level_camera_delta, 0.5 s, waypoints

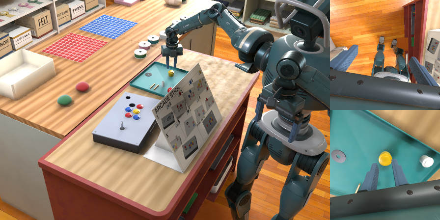R 61 1046 1791, 0 100 1, 98 -1 19, 29. L 338 688 838, 0 100 0, -64 0 77, 110. Base. Camera 1114, 1 60 80, 100 -2 0

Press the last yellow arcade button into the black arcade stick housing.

R500526500 L500500500 B500500500
